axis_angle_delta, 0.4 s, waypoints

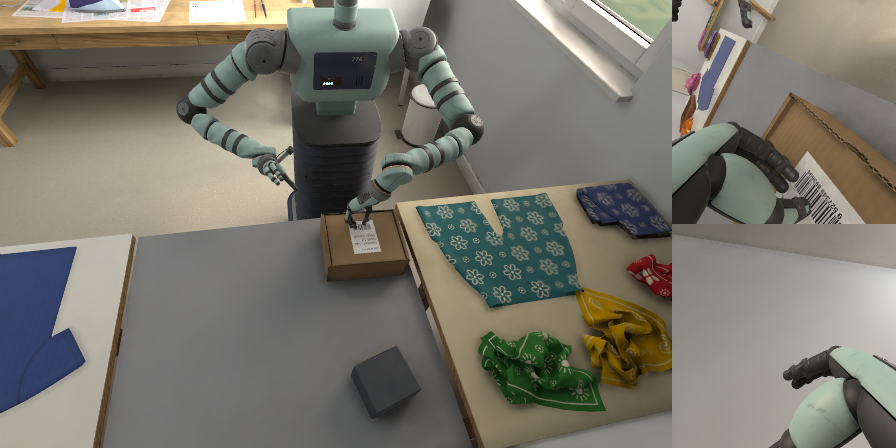R 436 -198 980, 82 56 -11, 40 -43 81, 81, tips 12 -10 103, 18 88 105, 4 90 106. L 519 0 890, 20 9 -97, -2 100 9, 15, tips 13 -25 104, 18 -53 105, 3 -53 105. Base. Camera 1107 -201 1704, -58 13 -80, 13 99 6

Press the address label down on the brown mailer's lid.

right position: 0.0 -0.1 0.0; rotation: -0.02 -0.07 -1.00 0.3; gripper: 8.0; thumb: 0.0 0.0 0.0; index: 0.0 0.2 -0.1; middle: 0.0 0.0 0.0
left position: 0.0 -0.2 -1.0; rotation: -0.39 -0.92 -0.09 0.1; gripper: 1.5; thumb: 0.0 0.0 0.0; index: 0.0 -0.1 0.0; middle: 0.0 0.0 0.0
base: -0.1 0.0 0.0
